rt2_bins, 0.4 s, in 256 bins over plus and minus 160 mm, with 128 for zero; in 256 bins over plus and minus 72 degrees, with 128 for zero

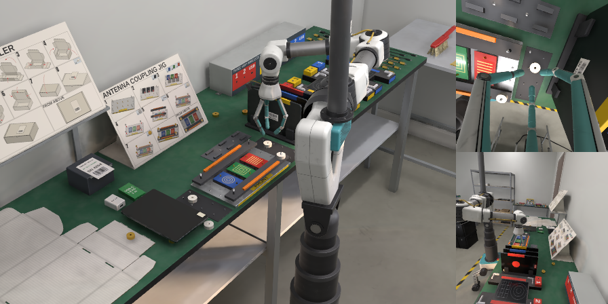R 344 -474 69, 0 0 -100, -50 -87 0, 40, tips 0 -26 199, 23 14 199, -23 13 199. Base. Camera -357 1533 1368, 33 -77 -55, -92 -39 0

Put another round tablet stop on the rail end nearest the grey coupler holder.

0 131 124 124 128 128 127 197 128 128 128 128 128 128 128 128 128 128 128 128
